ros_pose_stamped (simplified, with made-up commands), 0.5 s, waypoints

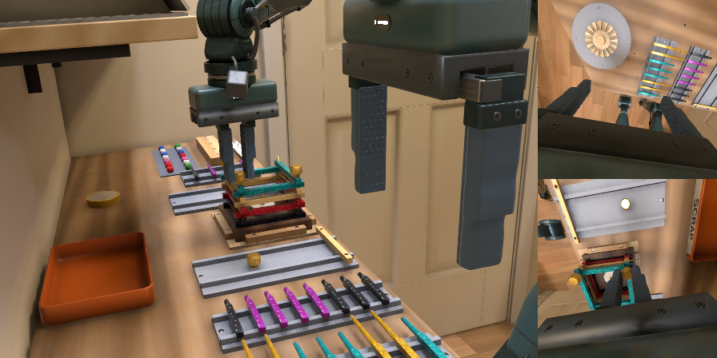R 550 -220 100, 0 0 -100, 100 9 0, 17. L 532 207 201, 0 0 -100, 0 -100 0, 110. Base. Camera 695 470 322, -25 -91 -32, -96 28 -6
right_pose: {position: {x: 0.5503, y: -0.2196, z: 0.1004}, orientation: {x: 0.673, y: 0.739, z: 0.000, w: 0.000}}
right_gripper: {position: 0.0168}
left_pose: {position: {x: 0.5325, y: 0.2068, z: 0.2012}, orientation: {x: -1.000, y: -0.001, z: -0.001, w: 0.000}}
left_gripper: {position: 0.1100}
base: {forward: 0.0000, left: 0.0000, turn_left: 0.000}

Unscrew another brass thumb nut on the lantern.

right_pose: {position: {x: 0.5502, y: -0.2196, z: 0.1004}, orientation: {x: 0.129, y: 0.992, z: 0.000, w: 0.000}}
right_gripper: {position: 0.0108}
left_pose: {position: {x: 0.5325, y: 0.2068, z: 0.2014}, orientation: {x: -1.000, y: -0.001, z: -0.001, w: 0.000}}
base: {forward: 0.0003, left: 0.0002, turn_left: 0.000}
